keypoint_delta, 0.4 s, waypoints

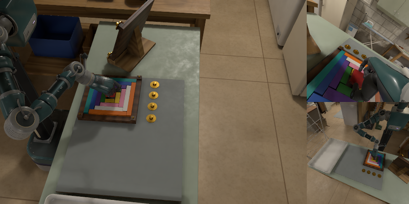R -208 1079 849, 15 98 13, 99 -13 -10, 24, tips 17 20 107, 18 73 108, 7 45 63, -11 43 56, -22 42 51. Base. Camera 1144, 0 81 59, 100 1 0

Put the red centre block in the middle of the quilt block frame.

R501514482513490534484494539t501512496i502488495m500500500r500500500l501500500 B500500500
